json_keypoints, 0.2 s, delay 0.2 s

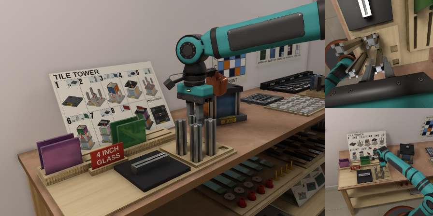R 459 282 103, 0 0 -100, 98 19 0, 24. Base. Camera -189 708 371, 87 -42 -27, -45 -89 -5
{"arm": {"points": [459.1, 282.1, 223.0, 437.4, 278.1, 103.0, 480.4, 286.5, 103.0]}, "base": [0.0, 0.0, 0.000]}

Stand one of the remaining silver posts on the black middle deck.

{"arm": {"points": [460.9, 278.2, 252.4, 451.0, 276.5, 132.4, 470.8, 280.4, 132.4]}, "base": [-0.1, 0.0, 0.000]}
